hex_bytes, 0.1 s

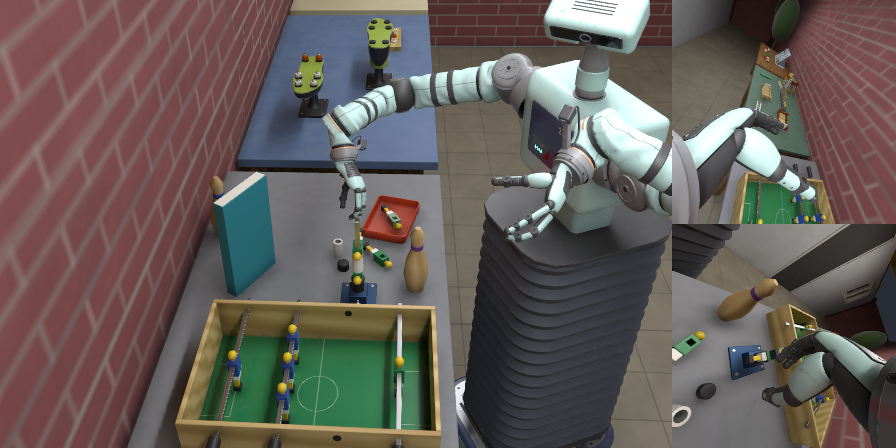R 0 993 1366, -24 96 -15, 48 -2 -88, 39, tips 12 13 105, 20 65 106, 6 65 106. L 240 651 895, -96 27 2, -6 -29 96, 81, tips 13 10 103, 18 -89 104, 3 -89 105. Base. Camera 1185, -2 60 80, 100 3 0

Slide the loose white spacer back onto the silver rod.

8067C882083F8478ED839800800800800800800800800800800800800800800800000800800800800800800800800800800800800
